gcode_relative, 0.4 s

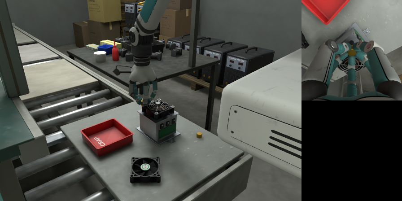R 678 -100 144, 0 0 -100, -16 -99 0, 16, tips 0 -16 146, 15 -4 147, 9 13 146, -10 13 146, -15 -6 146. Base. Camera 28 453 566, 66 -60 -44, -68 -73 -1

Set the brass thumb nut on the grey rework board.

G91 G1 X0.0 Y-0.2 Z0.7 A0.0 B0.1 C44.8 S1.3
M100 (index) 0.9 -0.7 0.1
